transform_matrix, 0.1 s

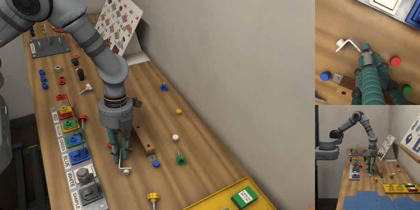R 432 -92 25, -10 -20 -97, -91 42 0, 21. Base. Camera 318 -529 672, 36 63 -69, 89 -46 4
matrix: -0.411 -0.907 -0.095 0.432 -0.884 0.422 -0.203 -0.092 0.224 0.001 -0.975 0.025; gripper: 0.021
base: 0.000 0.000 0.000

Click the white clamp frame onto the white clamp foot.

matrix: -0.412 -0.907 -0.091 0.433 -0.887 0.422 -0.190 -0.090 0.210 0.003 -0.978 0.037
